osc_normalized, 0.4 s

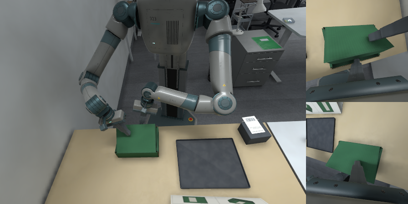R 564 -120 160, -9 33 -94, 25 -91 -34, 0. L 473 -82 119, 20 -27 -94, 20 -93 31, 0. Base. Camera 924 197 883, -62 -25 -74, -28 96 -9

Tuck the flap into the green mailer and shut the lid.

[-0.064, -0.015, -0.140, 0.000, 0.000, 0.000, 1.00, -0.036, -0.009, -0.066, 0.000, 0.000, 0.000, 1.00, 0.000, 0.000, 0.000]
